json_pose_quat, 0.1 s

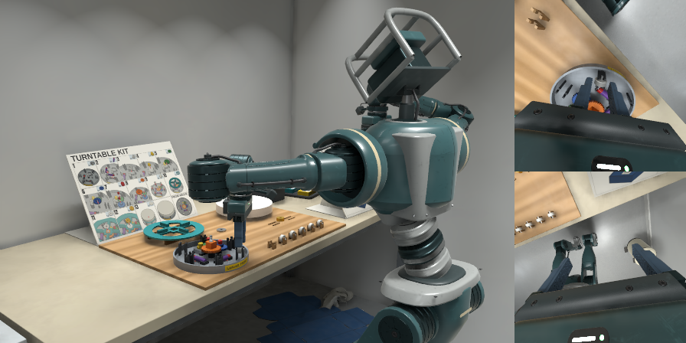R 307 -293 263, -1 0 -100, 0 -100 0, 110. L 352 272 71, 0 0 -100, -60 80 0, 29. Base. Camera -626 1130 531, 71 -67 -20, -68 -73 1
{"right": {"position": [0.307, -0.293, 0.263], "rotation": [0.002, -1.000, 0.001, 0.004], "gripper": 0.110}, "left": {"position": [0.352, 0.272, 0.071], "rotation": [0.001, -0.317, 0.948, -0.001], "gripper": 0.029}, "base": [0.000, 0.000, 0.000]}

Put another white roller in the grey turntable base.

{"right": {"position": [0.306, -0.293, 0.263]}, "left": {"position": [0.354, 0.250, 0.093], "rotation": [0.001, -0.288, 0.958, -0.001], "gripper": 0.035}}
